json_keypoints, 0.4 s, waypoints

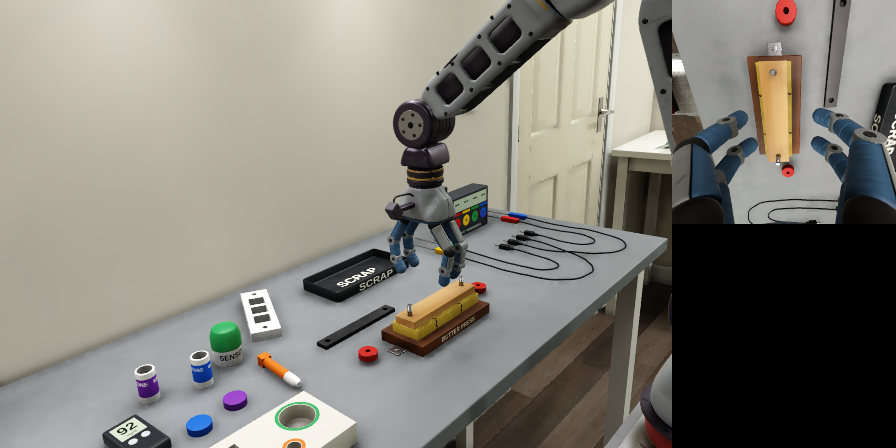R 729 41 112, 1 0 -100, 100 0 1, 72, tips 18 -48 147, 18 40 147, -18 41 147, -18 -41 147. Base. Camera 189 740 483, 70 -64 -30, -69 -72 -7
{"arm": {"points": [728.0, 40.3, 232.4, 682.7, 40.9, 112.2, 774.6, 40.5, 112.7], "thumb": [18.1, -47.8, 146.5], "index": [18.4, 40.1, 146.5], "middle": [-18.4, 40.7, 146.6], "ring": [-18.4, -40.8, 146.9]}, "base": [0.0, 0.0, 0.000]}

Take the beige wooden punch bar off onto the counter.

{"arm": {"points": [716.7, 30.4, 232.4, 678.6, 30.5, 112.4, 755.1, 30.2, 112.5], "thumb": [18.1, -37.7, 146.5], "index": [18.4, 35.1, 146.5], "middle": [-18.4, 35.7, 146.6], "ring": [-18.4, -34.5, 146.8]}, "base": [0.0, -0.1, 0.000]}
